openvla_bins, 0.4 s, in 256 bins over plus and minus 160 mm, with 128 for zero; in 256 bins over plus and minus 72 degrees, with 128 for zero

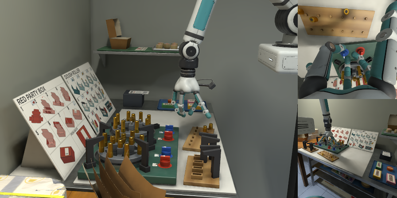R 149 55 1430, -3 97 24, -91 7 -40, 24, tips 0 -20 147, 111 -36 131, 12 16 147, -11 16 147, -110 -36 132. Base. Camera 525, 2 -97 -24

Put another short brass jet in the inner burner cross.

192 150 122 129 114 125 38 128 128 128 128 128 128 128 128 128 128 128 128 128 128 128 128 128 128
